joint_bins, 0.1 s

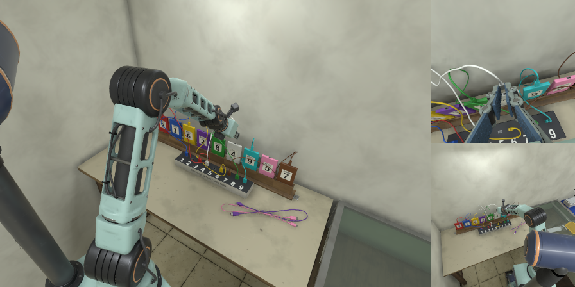R joints -30 25 -11 107 -18 3 26, 659 207 224, 69 16 -71, 22 -97 0, 11. Torso joints 346. Base. Camera -33 -328 865, 57 53 -62, 70 -71 3

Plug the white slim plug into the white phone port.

126 131 126 128 129 125 129 0 128 128 128 128
